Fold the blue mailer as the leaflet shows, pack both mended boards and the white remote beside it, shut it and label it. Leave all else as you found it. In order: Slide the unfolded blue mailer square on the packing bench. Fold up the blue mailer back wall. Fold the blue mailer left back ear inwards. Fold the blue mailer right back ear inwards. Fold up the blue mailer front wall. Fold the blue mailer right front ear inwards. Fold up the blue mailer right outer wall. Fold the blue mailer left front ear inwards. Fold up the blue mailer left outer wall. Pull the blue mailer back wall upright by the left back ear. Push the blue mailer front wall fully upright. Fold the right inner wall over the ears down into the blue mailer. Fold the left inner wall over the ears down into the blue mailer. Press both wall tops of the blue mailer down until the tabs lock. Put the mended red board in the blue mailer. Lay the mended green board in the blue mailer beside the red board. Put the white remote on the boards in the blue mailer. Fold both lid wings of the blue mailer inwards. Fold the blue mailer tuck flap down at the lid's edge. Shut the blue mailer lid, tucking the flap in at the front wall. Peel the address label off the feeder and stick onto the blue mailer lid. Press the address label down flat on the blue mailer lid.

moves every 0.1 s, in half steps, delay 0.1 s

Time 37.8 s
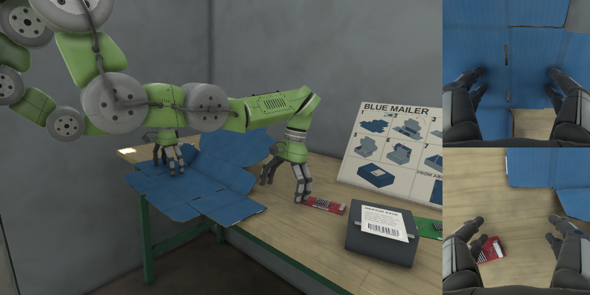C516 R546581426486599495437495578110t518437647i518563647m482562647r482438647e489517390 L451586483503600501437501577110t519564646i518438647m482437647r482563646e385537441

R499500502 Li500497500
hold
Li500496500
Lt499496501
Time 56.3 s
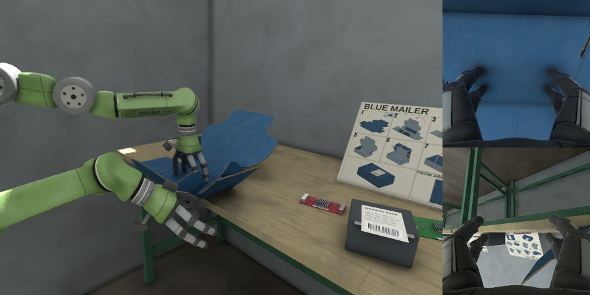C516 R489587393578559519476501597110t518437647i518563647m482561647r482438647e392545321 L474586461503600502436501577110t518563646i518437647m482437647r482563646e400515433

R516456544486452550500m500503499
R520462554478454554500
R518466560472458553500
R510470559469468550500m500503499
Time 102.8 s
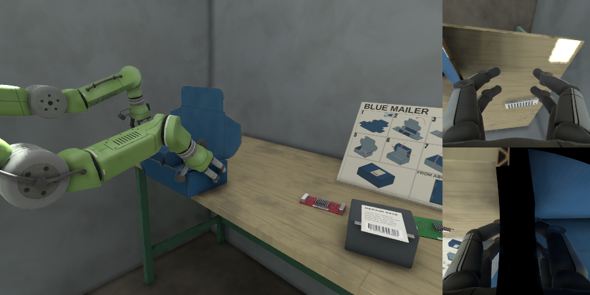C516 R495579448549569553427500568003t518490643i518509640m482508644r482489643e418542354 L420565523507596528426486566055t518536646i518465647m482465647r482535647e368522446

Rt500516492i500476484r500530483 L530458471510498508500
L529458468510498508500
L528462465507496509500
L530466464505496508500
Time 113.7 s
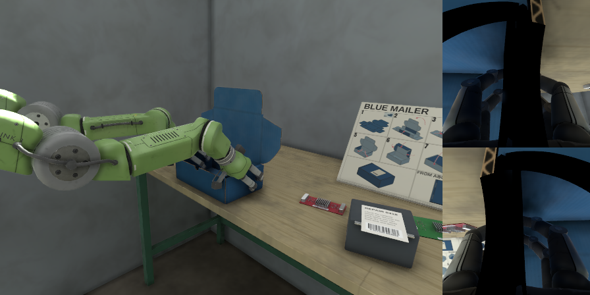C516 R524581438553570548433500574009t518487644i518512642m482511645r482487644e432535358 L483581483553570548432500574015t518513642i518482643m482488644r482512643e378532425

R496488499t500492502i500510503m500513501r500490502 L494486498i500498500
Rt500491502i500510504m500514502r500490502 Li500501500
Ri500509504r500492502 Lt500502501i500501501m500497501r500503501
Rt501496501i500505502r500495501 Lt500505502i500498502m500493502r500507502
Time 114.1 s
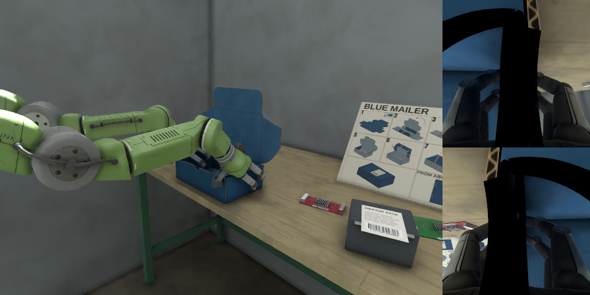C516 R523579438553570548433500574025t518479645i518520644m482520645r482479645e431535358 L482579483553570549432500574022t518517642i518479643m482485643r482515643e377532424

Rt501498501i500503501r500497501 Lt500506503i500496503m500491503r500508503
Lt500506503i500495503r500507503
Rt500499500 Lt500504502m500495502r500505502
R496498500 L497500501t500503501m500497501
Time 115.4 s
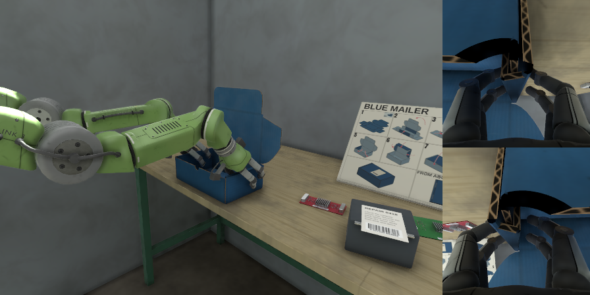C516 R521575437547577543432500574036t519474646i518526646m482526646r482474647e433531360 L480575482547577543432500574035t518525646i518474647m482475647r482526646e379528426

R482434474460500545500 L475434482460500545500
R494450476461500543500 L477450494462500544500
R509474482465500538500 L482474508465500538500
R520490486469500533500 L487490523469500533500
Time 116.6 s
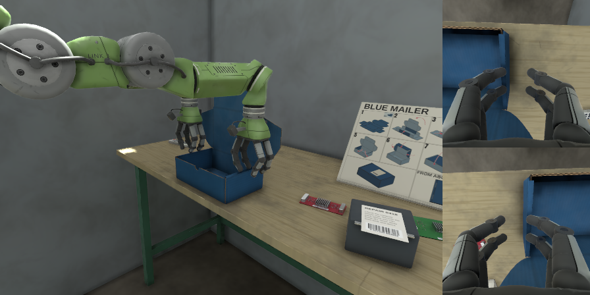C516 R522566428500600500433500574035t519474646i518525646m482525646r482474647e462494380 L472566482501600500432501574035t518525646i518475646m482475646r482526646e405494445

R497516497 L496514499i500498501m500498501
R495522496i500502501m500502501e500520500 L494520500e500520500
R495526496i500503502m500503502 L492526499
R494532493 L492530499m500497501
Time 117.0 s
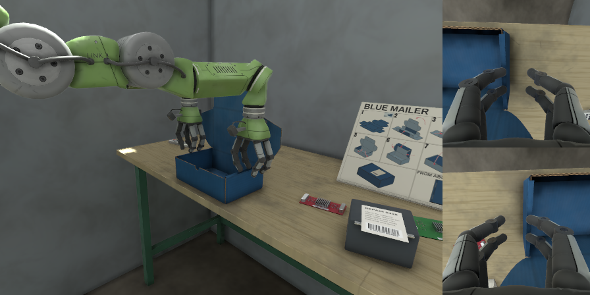C516 R522566428500600501433500574034t519474646i518525646m482525646r482474647e462495380 L472566482501600499432501574035t518525646i518475646m482475646r482526646e405495445

R494538493 L492536497
R495542492i500504503m500504502 L490540498i500498502
R495544492i500505503 L490542498m500497502
Rm500505502 Li500497503
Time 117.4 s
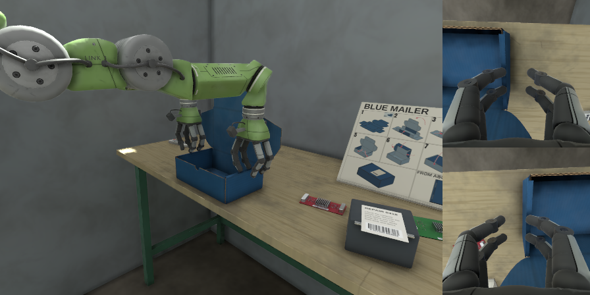C516 R522566428500600502433499574034t519474646i518524645m482524646r482474647e462496380 L472566482503600499432503573035t518525646i518475645m482475645r482526646e404496446

Rm500505503
Ri500506504m500506503 Li500497504m500497503
R494542493494498500500
Ri500507504 Lm500496503
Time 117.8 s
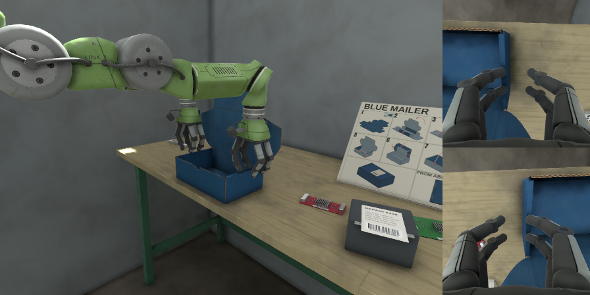C516 R522566428500600503433498574034t519474646i518524645m482525646r482474647e462496380 L472566482504600498432504573035t518525646i518474645m482475645r482526646e404496446

Ri500507504 Lm500496503
Rm500507503 Li500496504
hold
Ri500508504m500507503 Lm500495503
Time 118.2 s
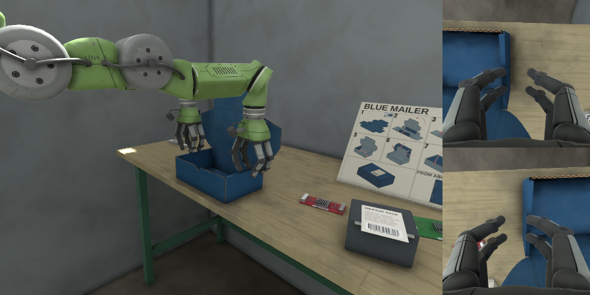C516 R522566428500600503433498574035t519474646i518525645m482525646r482474647e462496380 L472566482504600498432504574035t518525646i518475646m482475646r482526646e404496446

Ri500508505m500507503
R494544493m500507503
Li500496503m500495502
Ri500508504m500507502
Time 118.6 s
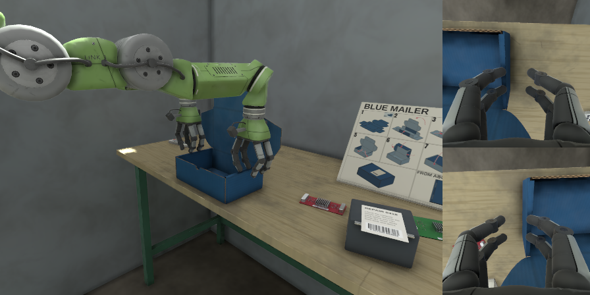C516 R522566428500600503433498574035t519474646i518525646m482525647r482474647e462496380 L472566482504600498432504573035t518525646i518474647m482475647r482526646e404496446

Li500495503
R491548495m500508502 L491544497
R491550495i500508504e489524500 L491546497e501532492
R491552495e489522500 L491548497e501536492
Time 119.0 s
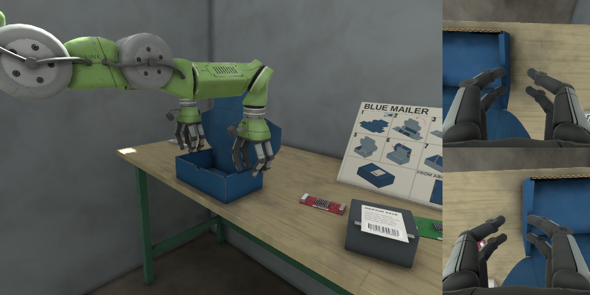C516 R522566428500600503433498574035t519474646i518526647m482526647r482474647e462496380 L472566482504600498432504573035t518525646i518474647m482474647r482526646e404496446

Ri500509504e489522500 Lm500495501e501532492
R491552495
hold
hold
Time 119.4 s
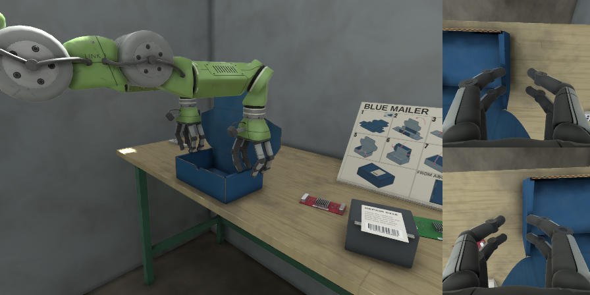C516 R522566428500600503433498574035t519474646i518525646m482526647r482474647e463495380 L472566482504600498432504573036t518525646i518474646m482474647r482526646e404498446

R491546497m500508501 L493540495
R492538497i500510504e489530500 L495534496e502520490
R494532498 L495526496
R494524498 L497520497
R494516500 L497514497
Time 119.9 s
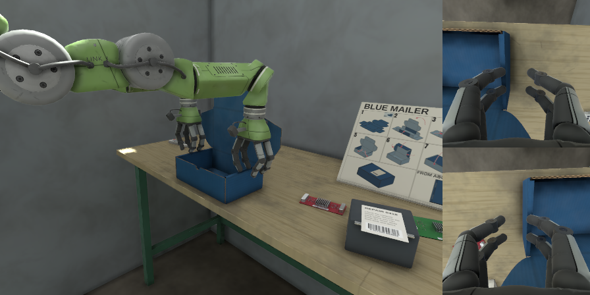C516 R522566428499600502433498574036t519474646i518526647m482526647r482474647e463495380 L472566482503600498432503573036t518525646i518474647m482474647r482526646e404499446

R496512500 L499508497
R496510500 L499508497
Ri500509502m500504501
Rm500499500 Lm500502499
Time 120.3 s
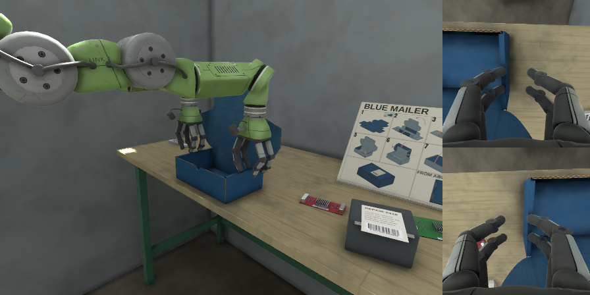C516 R522565428499600500433499574036t519474646i518527648m482531648r482474647e462495380 L472566482501600498432502574035t518525646i518475648m482470648r482526646e404498446

Ri500509501m500495499 Lm500504499
Rm500494499 L496508499i500494501
R494504500i500509501m500495499e497500501 L496500499e503496499
R494488500i500509501e497484501 L497486497e503480499
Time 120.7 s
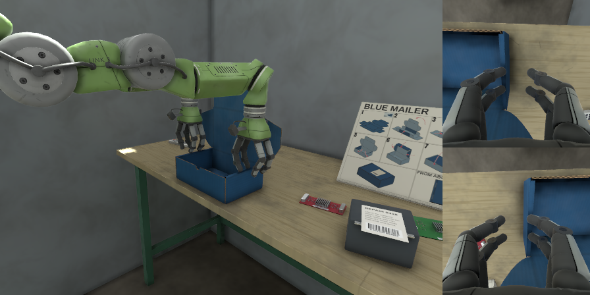C516 R522565428499600500432500574036t519474646i518526647m482529647r482474647e462495380 L472565482500600499432501574035t518525646i518474648m482473647r482526646e404498445

R496466500m500496499e499466502 L499466497e503462499
R496446499i500500499e501454503 L497446497i500503498e503452499
R494438498i500494498m500499500e501446503 L495438496i500504498e504446501
R494444498i500492498e503448503 L495444496i500504498e504448501
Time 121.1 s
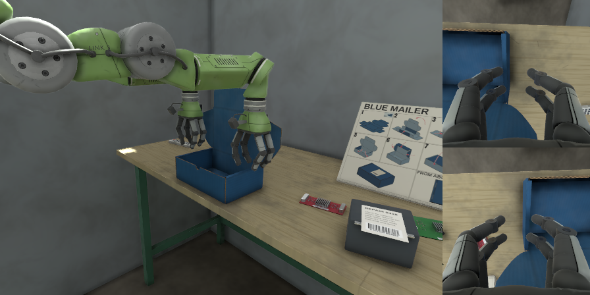C516 R522559429500600500432500574044t519474646i518534648m482526646r482474647e461489380 L473559482500600499432500574040t518525646i518470648m482473647r482526646e404491445

R496452499i500494499e505452504 L494452498e505452504
R496458499e505456504 L496460500e505456504
R498456499e503456503 L497458501e505454504
R497462497e503460503 L496464499e506458502
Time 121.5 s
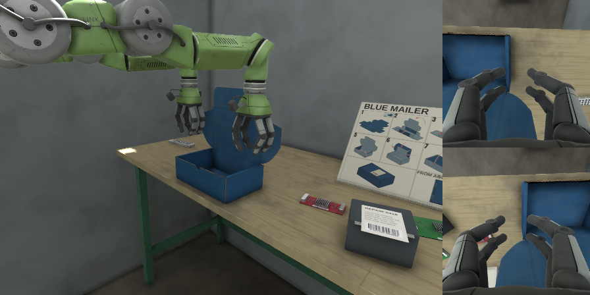C516 R522549428500600500432500574036t519474646i518527646m482526647r482474647e461479380 L472548482500600500432500574036t518525646i518473646m482473647r482526646e404481445

R495474496e505468504 L495474496e504468501
hold
hold
R496500499
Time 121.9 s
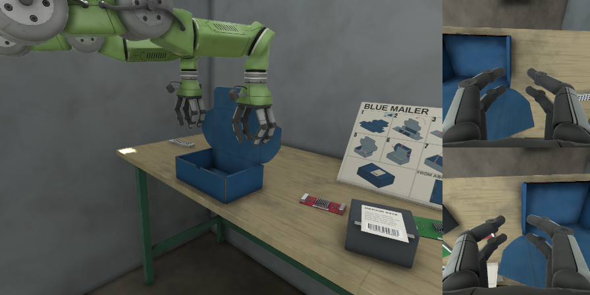C516 R522543428500600500432500574036t519474646i518526646m482526647r482474647e461472380 L472543482500600500432500574036t518525646i518473646m482473647r482526646e404475445

L497498501
hold
R497500490500506500500t500495500i500505500m500505500r500494500 L495500490500504500500t500506500i500495500m500495499r500505500
R497504473500516500500t500494500i500506500m500506500e499522487 L497502469500514500500r500506500e499524485
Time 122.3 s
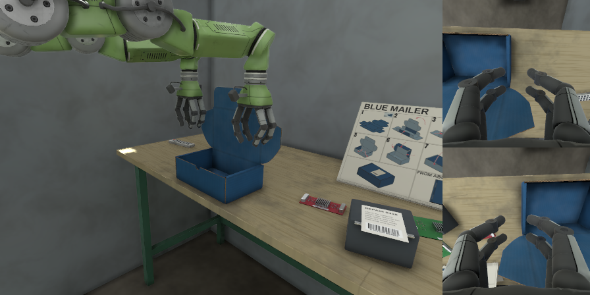C516 R522544428500600500432500574036t519474646i518526646m482526647r482474647e461473380 L473543482500600500432500574036t518525646i518473646m482473647r482526646e404475445

R499510451500530500500m500506500r500494500e493544472 L497508444500526500500i500495500m500495500e494542470
R500518430500544500500e492556459 L498512418500538500500t500502500e491544456
R505522412500558500500t500499500e491548450 L500514397500546500500e490538447
R505528395500568500500e487542442 L501518381500554500500e488532440
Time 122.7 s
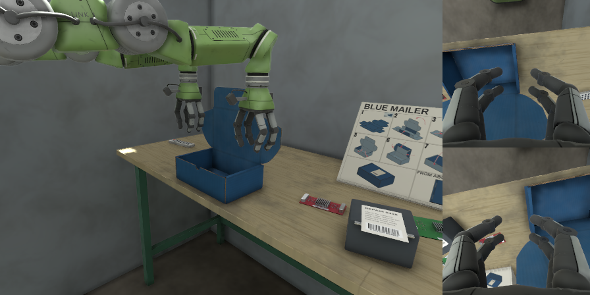C516 R523546420500600500449500586047t519469646i518532647m482532647r482468647e459481374 L473545472500600500446500584047t518531646i518468646m482469647r482532647e402482439

R506532385500574500500 L502520375500560500500
R507532383500578500500 L500522372500562500500
R506532391500574500500 L500524374499560502500
R506526404500566500500 L501520377499560502500
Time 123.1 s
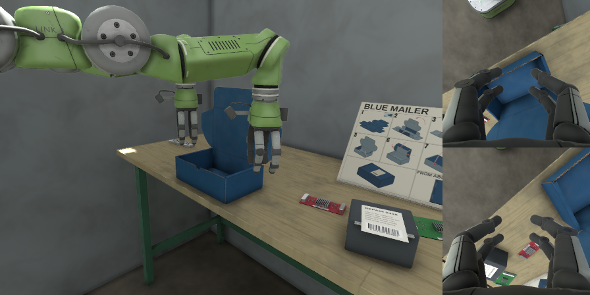C516 R524552397500600501499499600048t519468646i518532647m482532647r482468647e455489361 L473549446500600500485500599048t518532646i518468646m482468647r482532647e398490426

R504520420497554501500 L501520377497560501500
R501514441497540501500 L502520375498560499500
R499508461498526499500 L502520379498558499500
R498504482 L500518389500554500500
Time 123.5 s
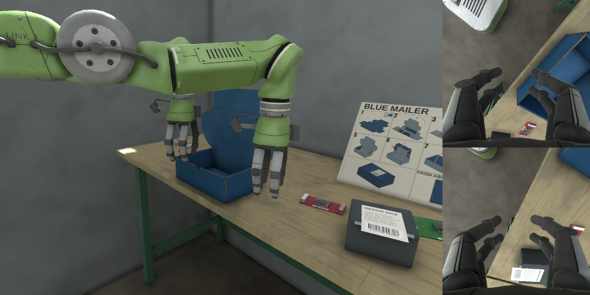C516 R526557380500600500538500593048t519468646i518532647m482532647r482468647e454492352 L474554420499600500528500596048t518532646i518468646m482468647r482532647e397494414

R497500497500504500500 L499514406500546500500
L499510429498534499500
L500506455498522499500
hold
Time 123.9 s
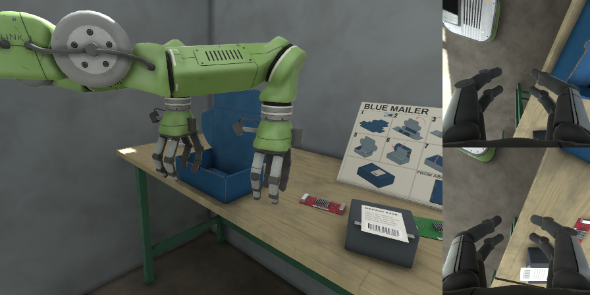C516 R526558377500600500544500590048t519468646i518532647m482532647r482468647e453492351 L475557400500600501558499581048t518532646i518468646m482468647r482532647e398496405

L497500497
hold
hold
hold
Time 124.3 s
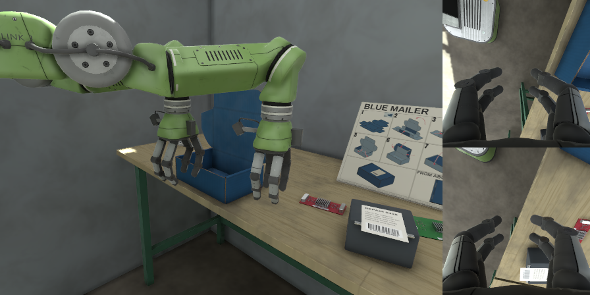C516 R526558378500600500543500590048t519468646i518532647m482532647r482468647e453492351 L475558398500600501562500579048t518532646i518468646m482468647r482532647e398496404

hold
R496496499 L496496500
hold
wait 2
B501499500
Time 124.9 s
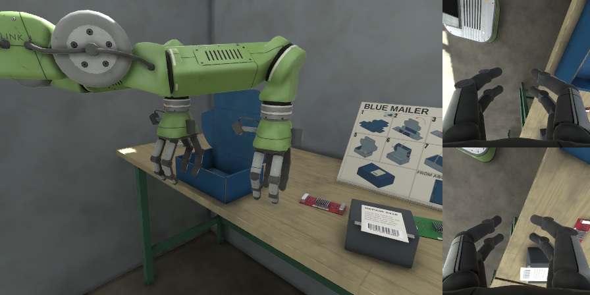C516 R526558377500600500543500590048t519468646i518532647m482532647r482468647e453492351 L475558398500600501561500579048t518532646i518468646m482468647r482532647e398496404

B505496500
B512491501
B520486502
B527481502
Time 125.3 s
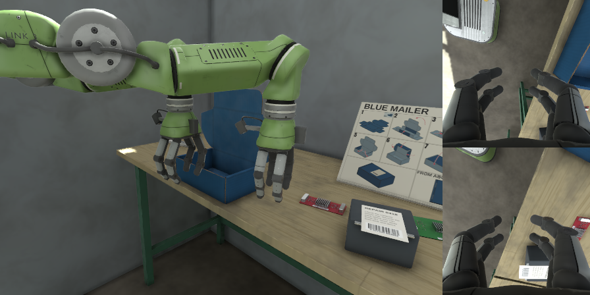C516 R529557378500600500543500590048t519468646i518532647m482532647r482468647e456492351 L478557398500600501561500579048t518532646i518468646m482468647r482532647e401496404

B534477502
B539473503
B544470504
B548467504
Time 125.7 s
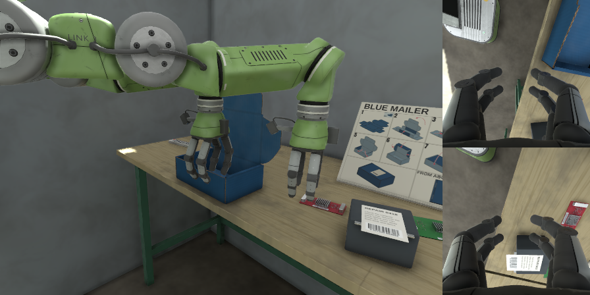C516 R548558381499600500542500591048t519468646i518532647m482532647r482468647e472492354 L496558401500600500561500579048t518532646i518468646m482468647r482532647e417496406

B552464504
R497498501 B554462504
B555461504
B556460504
